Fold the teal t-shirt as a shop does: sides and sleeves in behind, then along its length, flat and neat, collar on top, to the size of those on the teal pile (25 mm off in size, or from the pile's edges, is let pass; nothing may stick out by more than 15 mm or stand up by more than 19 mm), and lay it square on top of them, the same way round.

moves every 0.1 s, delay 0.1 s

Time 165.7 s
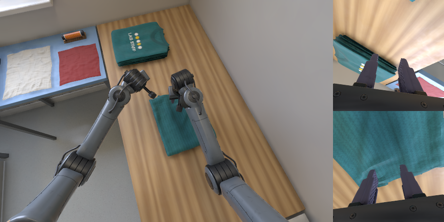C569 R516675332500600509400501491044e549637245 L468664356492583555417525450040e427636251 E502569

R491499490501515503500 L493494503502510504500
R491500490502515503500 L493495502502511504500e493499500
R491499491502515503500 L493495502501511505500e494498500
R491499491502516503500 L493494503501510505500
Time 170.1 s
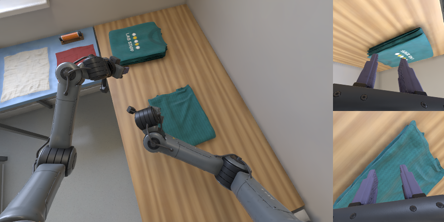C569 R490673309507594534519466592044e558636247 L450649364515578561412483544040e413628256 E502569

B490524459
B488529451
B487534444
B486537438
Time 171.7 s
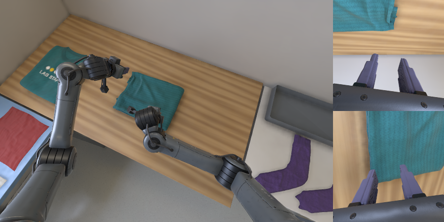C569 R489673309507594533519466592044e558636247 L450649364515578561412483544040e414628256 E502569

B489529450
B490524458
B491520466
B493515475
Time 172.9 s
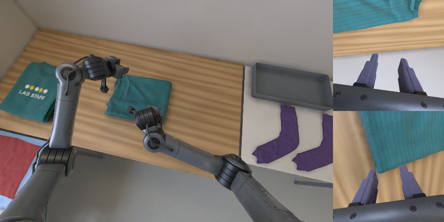C569 R489673309507594534519466592044e558636247 L450649364515578561412483544040e414628256 E502569

R503508500497500501500
R504511500496500501500
R504512500496500501500
R504514500496501501500
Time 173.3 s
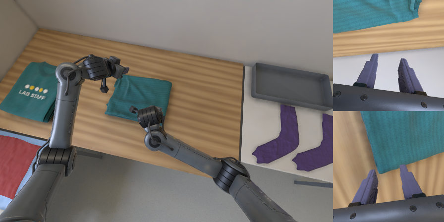C569 R491677309506596528520471594044e556639243 L450649364515578561412483544040e414628256 E502569

R504516500495501501500
R503517500495500501500
R502517500495500501500
R502518500496501501500
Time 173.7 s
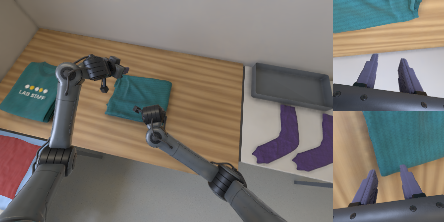C569 R492684309505597522521477595044e553640239 L450649364515578561412483544040e414628256 E502569

R501518500
R500517500499500500500
R500516500
R500514501
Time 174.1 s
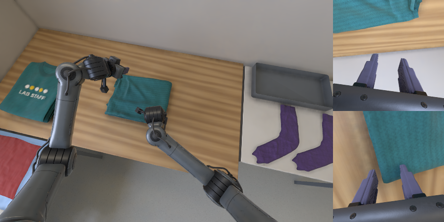C569 R493692309504598518521481596044e547641234 L450649364515578561412483544040e414628256 E502569

R500513501
R500512500
R500509500
R501505500
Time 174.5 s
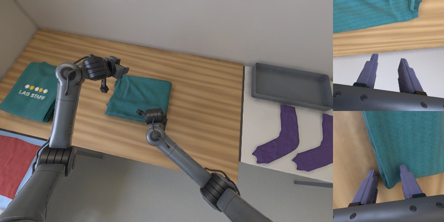C569 R493697309504598518521481596044e545642232 L450649364515578561412483544040e414628256 E502569

R501502500
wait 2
R501502502503500499489
R502502505505500499500
R502502505504500499500
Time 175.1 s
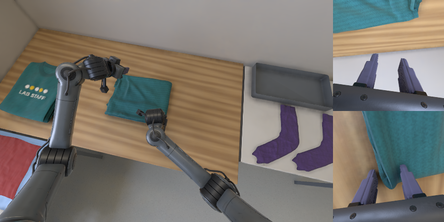C569 R493697309505598521521479595045e546642232 L450649364516578561412483544040e413628256 E502569

hold
hold
hold
R500502500501500500500
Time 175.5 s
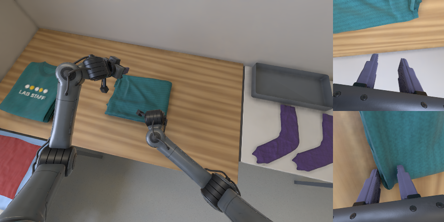C569 R493697310505597523521477595033e546642232 L450649364515578561412483544040e413628256 E502569

hold
hold
R501502503505500499490
R501502505509500498500
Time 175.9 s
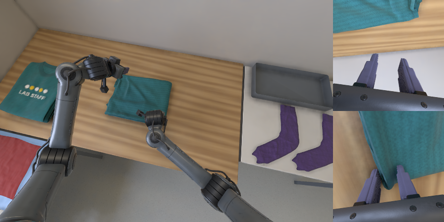C569 R493697310505597523521476595033e546642232 L450649364515578561412483544040e413628256 E502569

R502502505507500498500
hold
hold
R500502502
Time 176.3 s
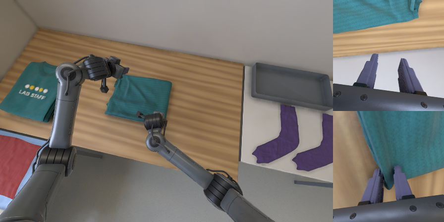C569 R493697311507595531520468593024e549643232 L450649364515578561412483544040e413628256 E502569

hold
hold
R501502504506501499490
R501501507510501498490
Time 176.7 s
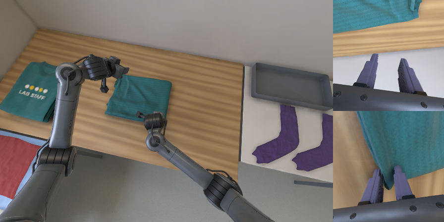C569 R493697311507594533520466592024e549643232 L450649364515578561412483544040e413628256 E502569

R501502507508500498490
R501502506504500499490
R500501502501500500492
R500501500500500500492
